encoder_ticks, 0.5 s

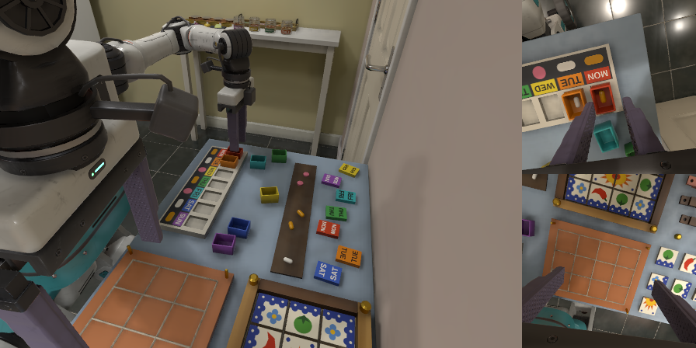R joints 122 52 -83 119 -55 108 -107, 318 -208 224, 0 0 -100, 0 -100 0, 128. L joints 83 82 -73 130 -84 99 37, 323 339 56, 0 0 -100, 19 98 0, 41. Torso joints 244. Base. Camera 474 -357 504, -9 78 -62, 99 14 3
3441,2643,1107,3401,1419,3274,836,128,2997,2987,1220,3527,1096,3169,2470,41,244,0,0,2048

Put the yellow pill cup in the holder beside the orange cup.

3439,2644,1107,3403,1417,3272,836,128,3032,2704,1176,3401,1065,3189,2177,55,245,0,0,2048
